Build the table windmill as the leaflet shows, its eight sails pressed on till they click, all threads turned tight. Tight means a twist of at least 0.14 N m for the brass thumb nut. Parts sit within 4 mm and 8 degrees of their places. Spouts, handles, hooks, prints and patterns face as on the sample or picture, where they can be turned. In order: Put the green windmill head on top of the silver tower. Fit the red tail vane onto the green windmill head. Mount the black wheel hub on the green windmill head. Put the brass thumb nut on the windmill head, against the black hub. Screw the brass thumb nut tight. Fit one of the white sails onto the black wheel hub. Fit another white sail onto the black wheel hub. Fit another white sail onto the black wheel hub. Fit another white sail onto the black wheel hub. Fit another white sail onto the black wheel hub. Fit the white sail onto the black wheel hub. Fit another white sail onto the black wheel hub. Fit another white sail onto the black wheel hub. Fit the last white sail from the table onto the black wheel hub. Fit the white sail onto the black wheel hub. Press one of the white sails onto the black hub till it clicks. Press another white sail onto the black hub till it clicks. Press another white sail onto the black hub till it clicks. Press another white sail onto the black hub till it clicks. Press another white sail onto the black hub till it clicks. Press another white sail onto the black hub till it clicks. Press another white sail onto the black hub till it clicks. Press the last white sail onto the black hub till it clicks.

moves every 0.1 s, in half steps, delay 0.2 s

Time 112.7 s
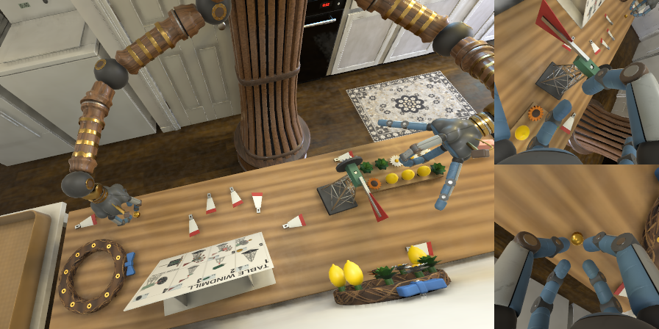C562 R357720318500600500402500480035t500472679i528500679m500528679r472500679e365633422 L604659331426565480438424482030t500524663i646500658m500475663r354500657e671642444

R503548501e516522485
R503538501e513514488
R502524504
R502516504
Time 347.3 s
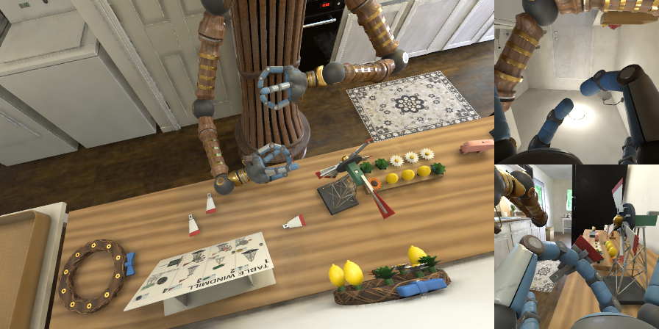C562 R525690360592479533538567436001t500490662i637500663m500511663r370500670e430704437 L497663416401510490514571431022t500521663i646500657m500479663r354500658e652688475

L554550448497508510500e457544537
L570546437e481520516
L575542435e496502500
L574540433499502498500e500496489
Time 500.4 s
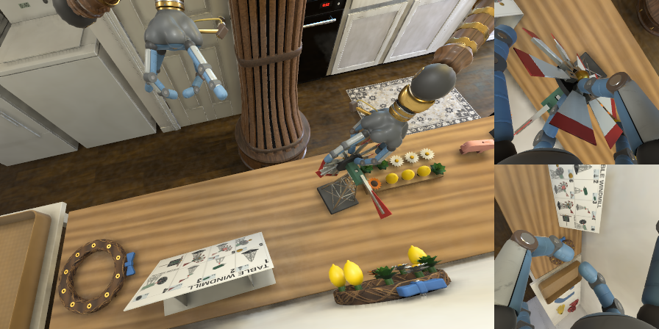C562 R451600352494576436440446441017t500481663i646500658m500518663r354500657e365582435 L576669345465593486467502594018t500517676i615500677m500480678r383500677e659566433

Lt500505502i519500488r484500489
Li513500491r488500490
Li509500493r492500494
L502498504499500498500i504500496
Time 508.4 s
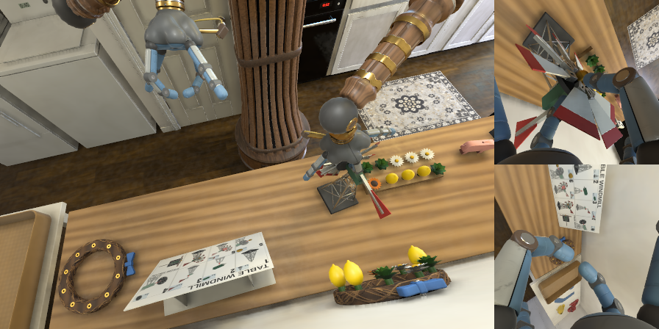C562 R451600352494576436440446441017t500481663i646500658m500518663r354500657e366582435 L569669343536592512466502594036t500528679i646500658m500472678r354500657e605555405

L498498505503506492500t500493500m500506500
L497498503502504495500t500488500m500511500
Lt500489500m500511500
Lt500495500m500507500
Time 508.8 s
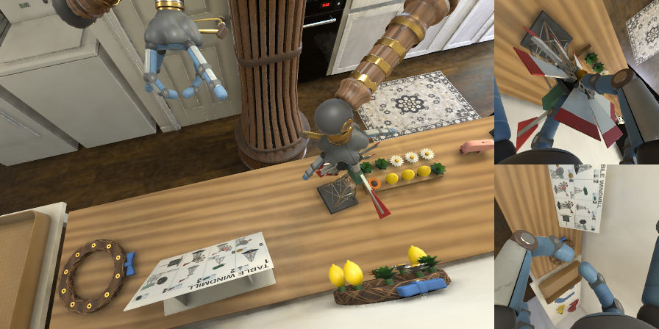C562 R451600352494576436440446441017t500481663i646500658m500518663r354500657e366582435 L568669343540591512468501595029t500523679i646500658m500475679r354500657e602555404

Lt500499499m500501499
L503500503t500490494i497500502m500513492r503500503
L503500503t500480488i494500505m500526483r506500505
L506498504499500507500t500471479i492500506m500540469r508500506
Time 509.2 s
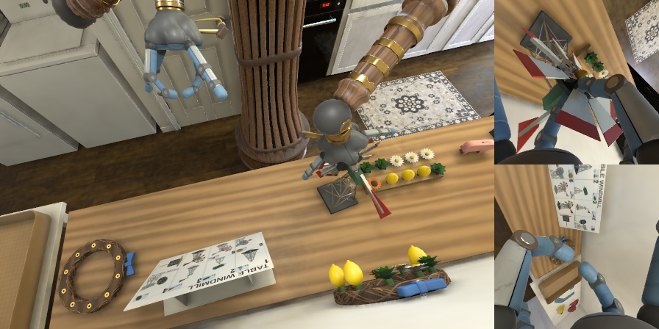C562 R451600352494576436440446441017t500481663i646500658m500518663r354500657e366582435 L568669343540591512468501595017t500518679i646500658m500481679r354500658e602556404

L509496505495500515500t500460466i492500506m500553448r508500506e531490507
L514494507492500523500i492500506m500553447r508500506
L516492508489500531500i492500505r508500505
L519492510489500537500i492500505m499553447r508500505
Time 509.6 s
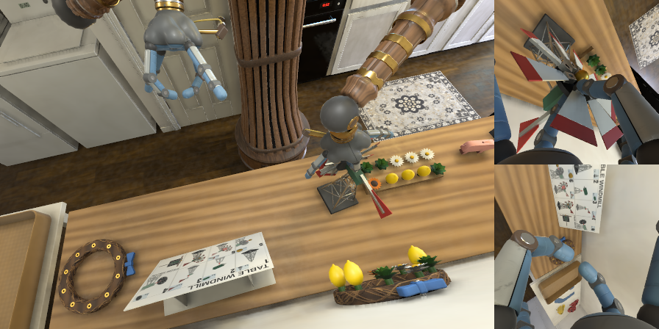C562 R451600352494576436440446441017t500481663i646500658m500518663r354500657e366582435 L569669343534594510468501595011t500513677i637500665m501483677r363500664e606554405

L519494510489498537500i492500505r508500505
L517496510487498538500i492500505r508500505e595508542
L515496509487500538500i492500505r508500504e592516545
L516498508489500537500i492500504r508500504e588530546
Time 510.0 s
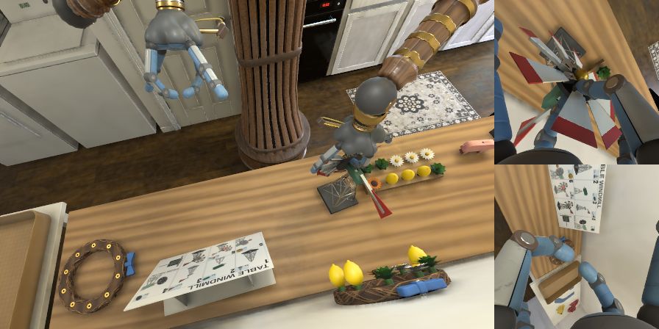C562 R451600352494576436440446441017t500481663i646500658m500518663r354500657e366582435 L572668344509600501468502595011t500513677i628500671m501483677r373500671e626552412

L517500510489498537500i492500504r507500504e585540550
L519500510489498537500e582550553
L517500510488500535500e573552552
L512502508490500528500
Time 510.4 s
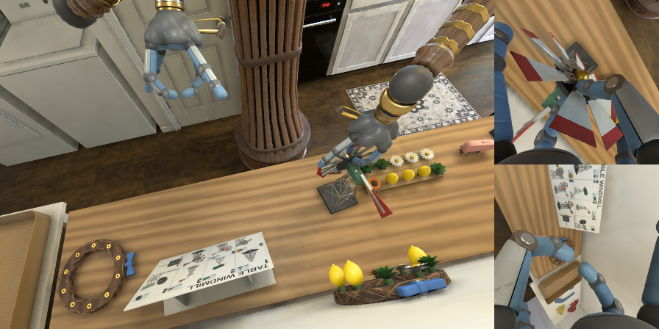C562 R451600352494576436440446441017t500481663i646500658m500518663r354500657e365583435 L574668345482598492467502594011t500513677i618500676m501483677r381500675e646555423

L509502507493500520500
hold
L502498504500500504500
hold
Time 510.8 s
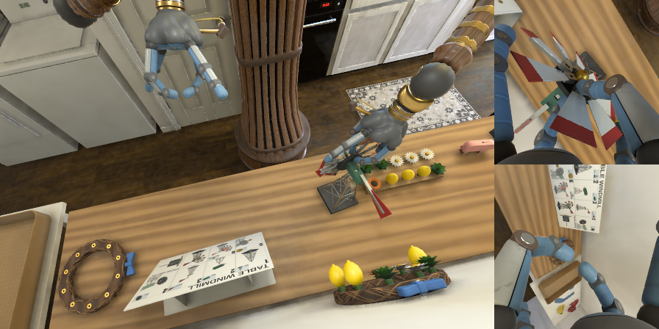C562 R451600352494576436440446441017t500481663i646500658m500518663r354500657e365583435 L576669345465593486466502594011t500513677i616500677m501483677r383500676e659564433

hold
Lt500463469m498554446r502500501
Lt500478485m499535475r501500500
Lt500498499m500504499r500499500
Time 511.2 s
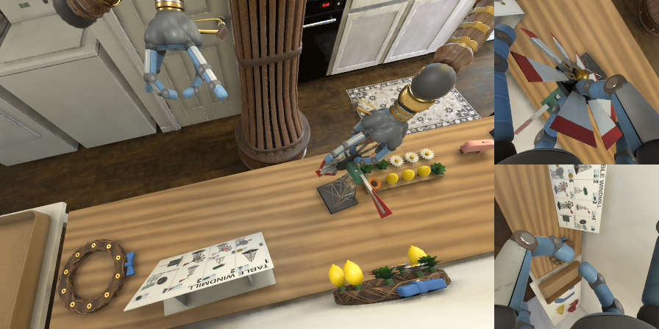C562 R451600352494577436440446441017t500481663i646500658m500518663r354500657e365583435 L576669345464592486466502594011t500513677i616500677m501483677r383500676e660565434

Lt500501500m500499500r499500500
Lt500501500m500499500
Lt500501499m500499499
Lt500501499m500498499r501500500
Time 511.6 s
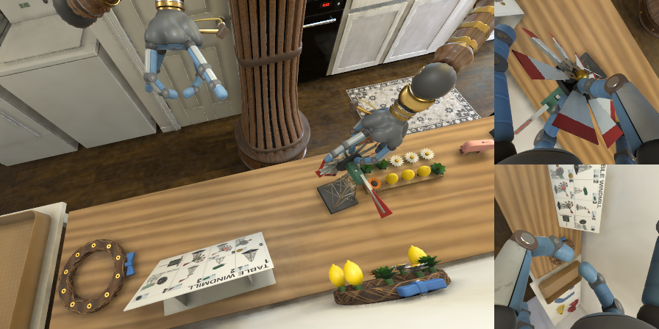C562 R451600352494576436440446441017t500481663i646500658m500518663r354500657e365583435 L576668346464592486466502594016t500516678i616500677m501481678r382500676e660565434

Lt500508500i511500494m500493500r490500494
Lt500510501i519500489m500492501r483500490
Lt500508501i520500488m500495501r481500488
Li518500488r483500488
Li511500492m499500500r488500491
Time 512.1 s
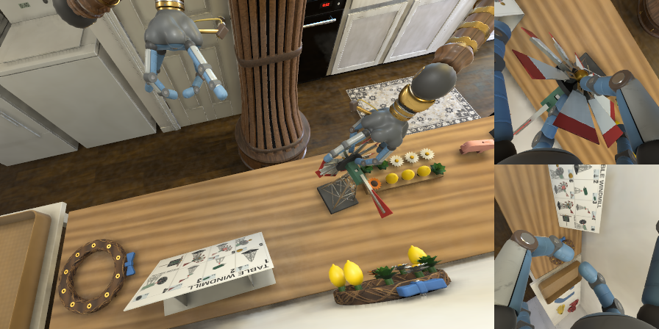C562 R451600352494576436440446441017t500481663i646500658m500518663r354500657e365583435 L576669345464592486466501594029t500523678i625500672m501475678r374500672e660565434

Li508500494r492500493
L499498503501500497500i504500496r495500496
L496496502503500492500t500500501
L494496500506500483500i501500499
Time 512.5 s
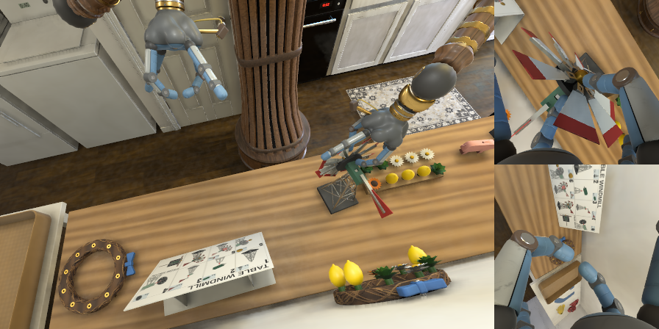C562 R451600352494576436440446441017t500481663i646500658m500518663r354500657e365583435 L576669345464592486466501594034t500527678i643500660m500473679r357500660e660565434

L488496498509500475500
L485494495511498469500
L483494496512498467500e413460440
L484496498512500465500
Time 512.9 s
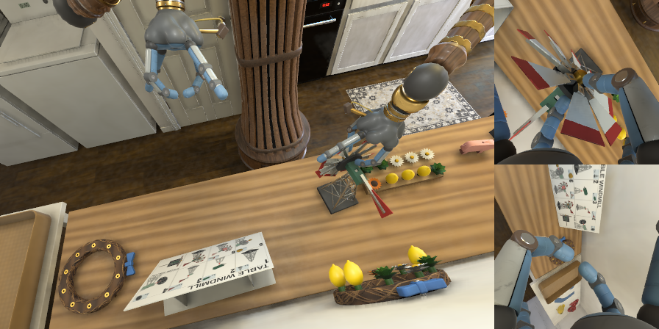C562 R451600352494576436440446441017t500481663i646500658m500518663r354500657e365582435 L575668345475596490466501594034t500527679i646500658m500473679r354500657e653560428

L486496497512500465500
L486498497512500465500
L486500497512500465500
L486500497512500465500e397504458
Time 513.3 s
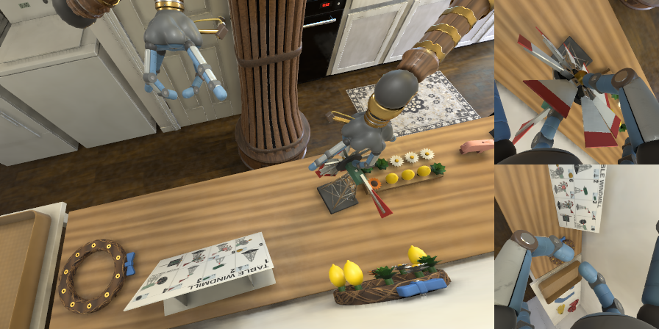C562 R451600352494577436440446441017t500481663i646500658m500518663r354500657e365582435 L572668344500600499466501594034t500527679i646500658m500473679r354500657e634552416

L486502497511500468500e395512460
L487502499510500470500e408518470
L492502501508500477500e429522479
L496500502505500485500
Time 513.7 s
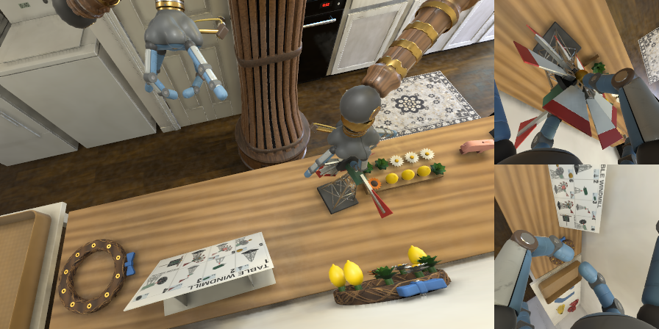C562 R451600352494576436440446441017t500481663i646500658m500518663r354500657e366582435 L569668343525596508466501594034t500527679i645500658m500473679r354500657e614552407

hold
hold
hold
hold
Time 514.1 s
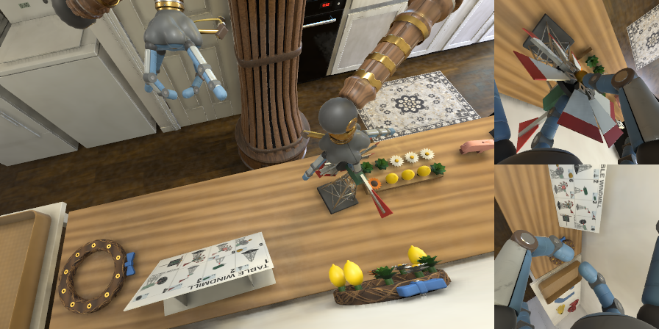C562 R451600352494576436440446441017t500481663i646500658m500518663r354500657e366582435 L568669343536592512466501594034t500527679i645500658m500473679r354500657e604554405

L502498504499502503500t500494500m500504501
L503498503t500489500m500510501
L505496502499500503500t500488500m500512500
Lt500494497m500509496
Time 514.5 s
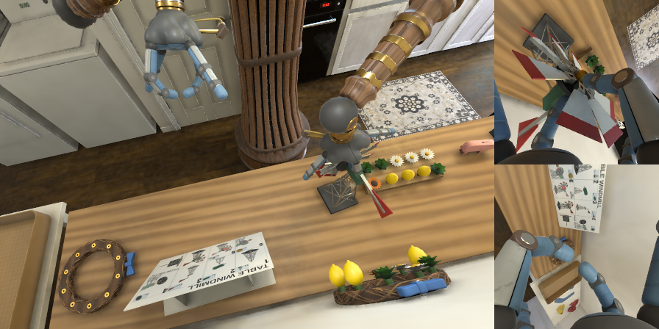C562 R451600352494576436440446441017t500481663i646500658m500518663r354500657e366582435 L568669343536593512466501594032t500525679i645500658m500474679r354500657e605554405

L502498504t500482488i495500504m500526482r503500503
L502500504499500503500t500471478i492500506m500541467r507500506
L503498503499500507500t500465472i492500506m500548457r508500507
L506494504496500512500t500461467i492500506m501552448r508500506
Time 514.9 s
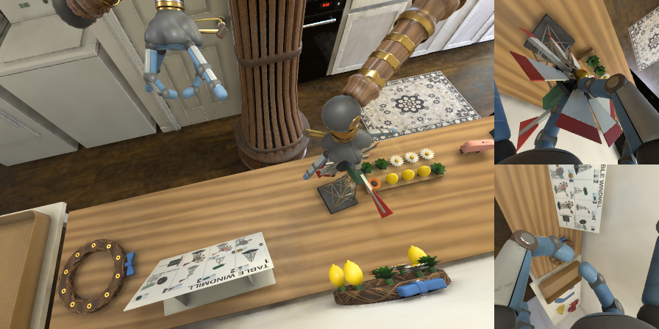C562 R451600352494576436440446441017t500481663i646500658m500518663r354500657e366582435 L569668343535593511466501594015t500516678i645500659m500482678r354500658e606554405

L512494508491500521500i492500506r508500506
L516494508490500528500t500463469i492500505m501552448r508500506e575490526
L519492510489502532500i492500505r508500505e581494530
L517494510488502535500i492500505m501553447r508500505
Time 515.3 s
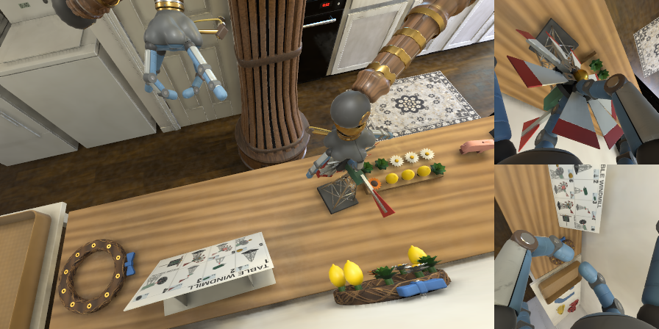C562 R451600352494577436440446441017t500481663i646500658m500518663r354500657e366582435 L569668343526596508466501594011t500513676i634500666m499483677r364500666e614552407

L516496508488500535500i492500505r504500503
L516498508490500534500i491500505r506500503
L516498508489500532500i491500504r504500502
L516500508488500533500t500464470r499500499e578534548
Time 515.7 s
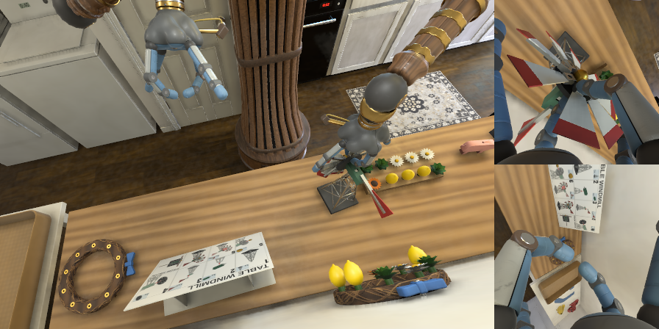C562 R451600352494576436440446441017t500481663i646500658m500518663r354500657e365582435 L572668344502600499467501594011t500513676i625500672m499483677r373500672e633552416

L517502510488500535500e574542550
L516502508489500532500
L512500508491500525500
L509500507494500517500
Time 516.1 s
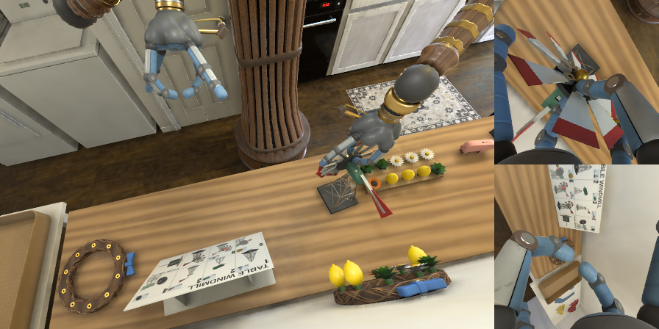C562 R451600352494576436440446441017t500481663i646500658m500518663r354500657e365583435 L574668345478597491467501594011t500513676i616500676m499483677r378500675e651558426

L504498505497500510500
hold
hold
hold
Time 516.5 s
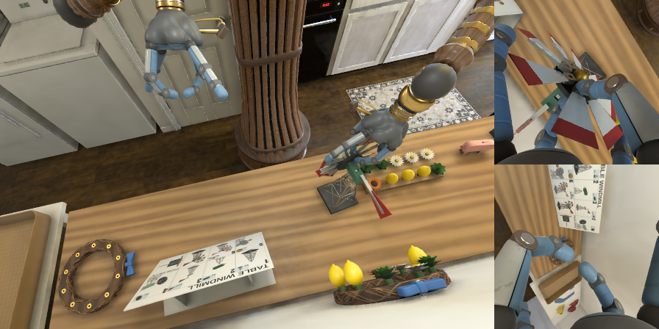C562 R451600352494576436440446441017t500481663i646500658m500518663r354500657e365583435 L576669345465592486467501594011t500513676i616500676m499483677r376500674e659565433

Lt500472479m501544463r496500497
Lt500490494m500517490r498500499
Lt500501500m500500501r499500500
Lt500501500m500499500
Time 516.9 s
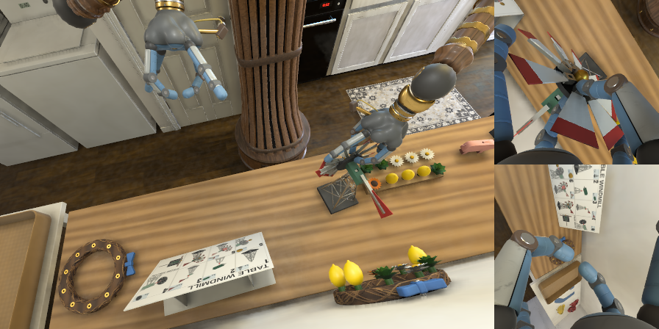C562 R451600352494576436440446441017t500481663i646500658m500518663r354500657e365583435 L576669345465592486466501594011t500513676i616500676m499483677r376500674e659565433

Lt500501499m500499499
Lt500501499m500499499r501500500
Lt500506500i510500495m500495499r493500495
Lt500510501i520500489m500492500r485500490
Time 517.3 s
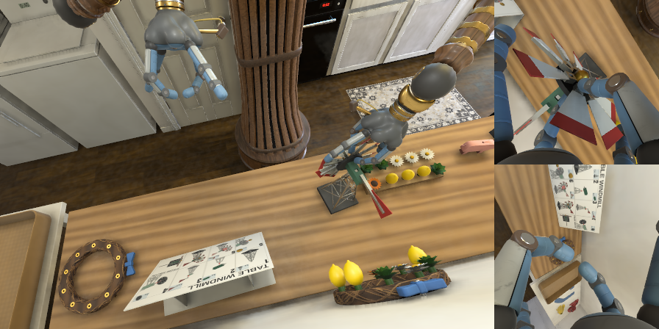C562 R451600352494576436440446441017t500481663i646500658m500518663r354500657e365583435 L575668345465592486467501594017t500517677i616500676m499480679r376500674e659565433

Lt500509502m501493501r484500489
Li515500490m501496501r487500490
Li512500491
Li510500492
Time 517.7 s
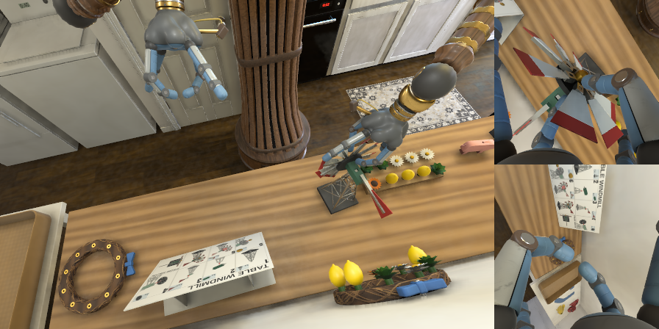C562 R451600352494576436440446441017t500481663i646500658m500518663r354500657e365583435 L576668345464592486467501594032t500526678i632500668m499474678r363500666e659565433

Lr495500496
L499498503502500495500
L496496500506500487500r495500496
L490496497508500477500i501500499r495500496
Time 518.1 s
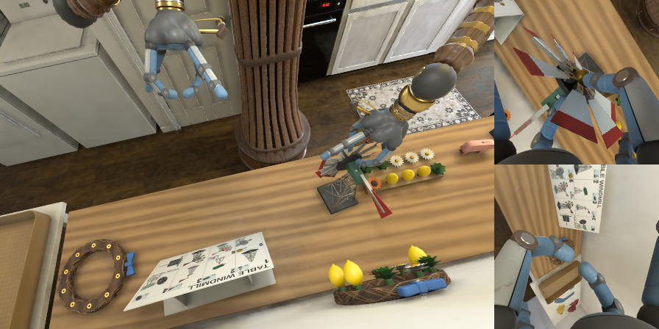C562 R451600352494576436440446441017t500481663i646500658m500518663r354500657e365583435 L576668345464592486467501594035t500527679i644500659m500473678r361500664e659565433

L486496497510500470500e427458443
L484494498511500468500e415456439
L484494498512500465500
L486496497512500465500
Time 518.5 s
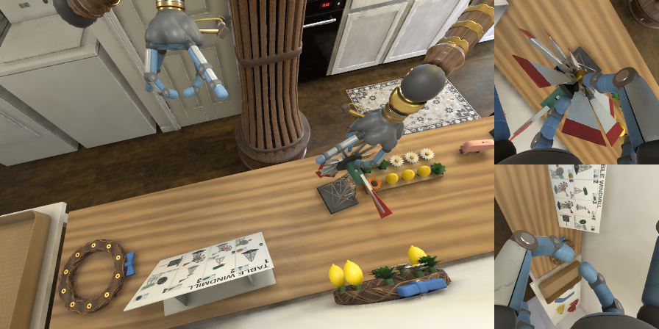C562 R451600352494576436440446441017t500481663i646500658m500518663r354500657e365583435 L574668345479597492467501594035t500527679i646500658m500473678r355500659e650558425

L486498497512500465500
L487498499512500465500
L486500497512500465500
L486502497511500468500e395508458
